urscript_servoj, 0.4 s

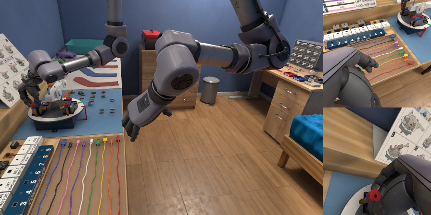R joints -8 3 89 -29 -67 66, 383 -369 140, -7 3 -100, 53 -84 -6, 17, tips 14 30 124, 22 62 125, 5 61 124, -12 43 56, -28 40 51. L joints -35 26 138 51 -86 0, 180 211 268, -53 -26 -81, -77 55 32, 96, tips 15 12 123, 26 -105 124, 5 -106 125, -16 -106 122, -40 -102 103. Torso joints 772. Base. Camera 493 598 568, -60 -65 -46, -75 66 5
servoj([-0.1389, 0.0475, 1.5512, -0.5122, -1.1645, 1.1516]) # right
rq_move(210) # right
set_thumb([0.014, 0.030, 0.124]) # right
set_index([0.022, 0.062, 0.125]) # right
set_middle([0.005, 0.061, 0.124]) # right
set_ring([-0.012, 0.043, 0.056]) # right
set_little([-0.028, 0.040, 0.051]) # right
servoj([-0.6026, 0.4461, 2.4038, 0.8924, -1.5012, -0.0008]) # left
rq_move(0) # left
set_thumb([0.015, 0.012, 0.123]) # left
set_index([0.026, -0.105, 0.124]) # left
set_middle([0.005, -0.106, 0.125]) # left
set_ring([-0.016, -0.106, 0.122]) # left
set_little([-0.040, -0.102, 0.103]) # left
set_torso([0.772])
set_base([0.000, 0.000, 0.0000])

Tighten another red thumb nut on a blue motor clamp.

servoj([0.1519, -0.0145, 1.1978, -0.6161, -1.6732, 1.9057]) # right
rq_move(251) # right
set_thumb([0.018, 0.046, 0.119]) # right
set_index([0.021, 0.056, 0.123]) # right
set_middle([0.005, 0.059, 0.123]) # right
set_ring([-0.012, 0.043, 0.055]) # right
set_little([-0.027, 0.040, 0.051]) # right
servoj([-0.6011, 0.4461, 2.4030, 0.8940, -1.5013, -0.0003]) # left
set_base([0.000, 0.000, 0.0001])
